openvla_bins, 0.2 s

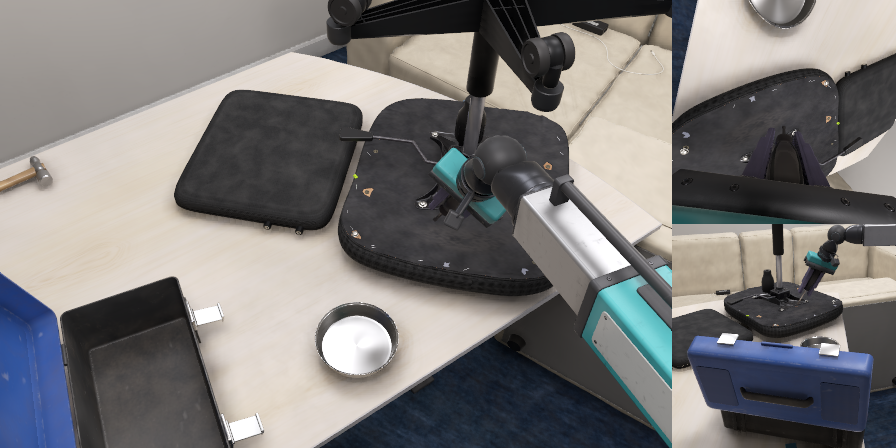R 197 -24 1191, -13 24 96, -73 -68 7, 32. Camera 1070, -3 -65 -76

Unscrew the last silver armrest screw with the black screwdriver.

105 125 133 113 145 178 0
